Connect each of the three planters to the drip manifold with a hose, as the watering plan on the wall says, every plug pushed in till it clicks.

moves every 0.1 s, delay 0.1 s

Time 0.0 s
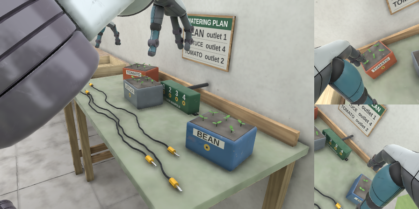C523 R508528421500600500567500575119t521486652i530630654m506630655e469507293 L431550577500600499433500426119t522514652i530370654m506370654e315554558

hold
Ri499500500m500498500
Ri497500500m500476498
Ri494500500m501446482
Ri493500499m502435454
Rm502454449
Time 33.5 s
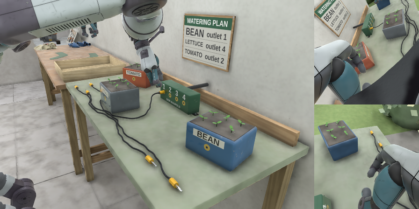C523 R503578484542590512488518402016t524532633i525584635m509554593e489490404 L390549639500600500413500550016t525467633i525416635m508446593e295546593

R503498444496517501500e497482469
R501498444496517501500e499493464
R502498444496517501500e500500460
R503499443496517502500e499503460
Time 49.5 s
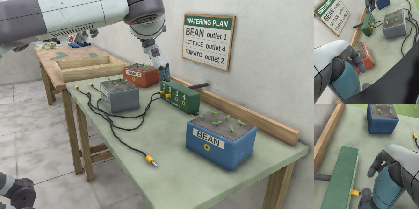C523 R508580518521590538530531410016t524532633i525584635m509554592e488495415 L390550639500600500413500550016t525467633i525416635m508446593e295546593

R488497449495518498500e502490477
R489498449494518499500
R489499449494519500500
R489498449495519499500
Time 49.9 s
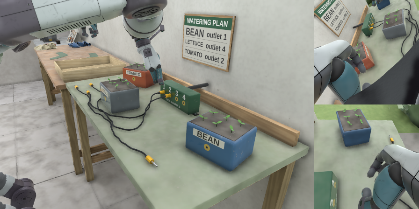C523 R503578495533591526506525403016t524532633i525584635m509554593e489491405 L390550639500600500413500550016t525467633i525416635m508446593e295546593

R489499448494519499500
R489498449494519500500e498487478
R489498449494519501500e495479479
R489497449494519501500e496485475
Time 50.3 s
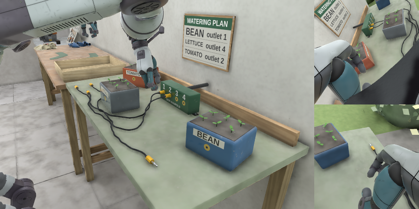C523 R499577472539591510479519404016t524532633i525584635m509554593e490488393 L390549639500600500413500550016t525467633i525416635m508446593e295546593

R490498449494519501500e499497469
R491498449494519501500e499500468
R491502449494519502500e498501468
R491505450494519502500
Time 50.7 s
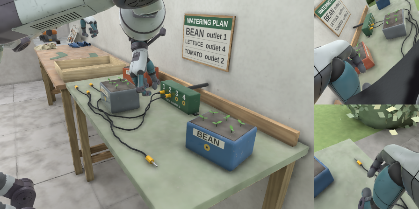C523 R494576450539592492454512412016t524532633i525584635m509554593e488484380 L390549639500600500413500550016t525467633i525416635m508446593e295546593

R491511452494519502500
R492519455495518502500
R493531459495517502500
R495538465495516502500e502522482
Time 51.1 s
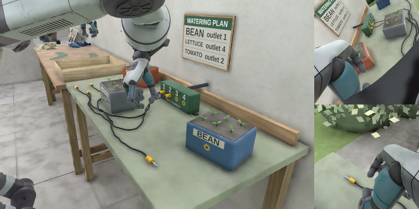C523 R490582429533591476432506427016t524532633i525584635m509554593e488488366 L390549639500600500413500550016t525467633i525416635m508446593e295546593

R496542472496514502500e503529485
R497541480497511501500
R497535486498508501500
R499521493499505501500
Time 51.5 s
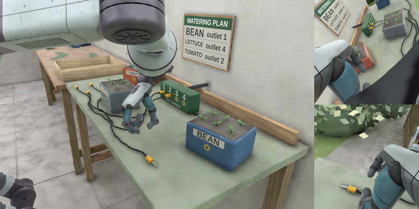C523 R488600417525590465419500441016t524532633i525584635m509554593e489500359 L390550639500600500413500550016t525467633i525416635m508446593e295546593

R498511496
hold
hold
hold
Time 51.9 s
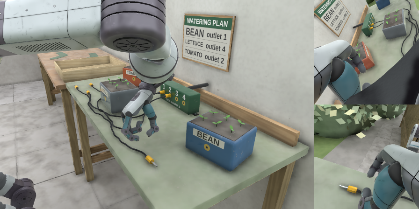C523 R488604416524590464417499444016t524532633i525584635m509554593e489503359 L390549639500600500413500550016t525467633i525416635m508446593e295546593

R503507496
R505515491
R507524487500499500500
R508528485500498500500e500509495
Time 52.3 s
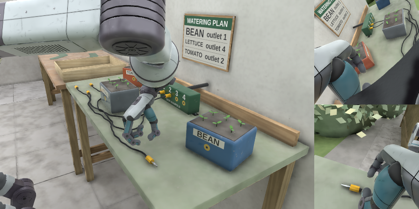C523 R489608413524590464417499444016t524532633i525584635m509554593e489505357 L390549639500600500413500550016t525467633i525416635m508446593e295546593

R506527488
R504523493
R502519495500499499500
R502514497
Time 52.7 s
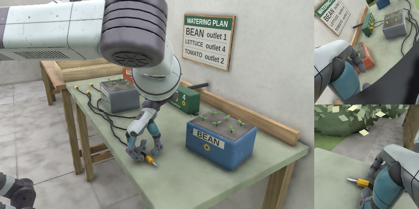C523 R492619409524590464418499442016t524532633i525584635m509554593e489510357 L390549639500600500413500550016t525467633i525416635m508446593e295546593

R500508499
Rt500500501
hold
hold
Rt499502501i500497501
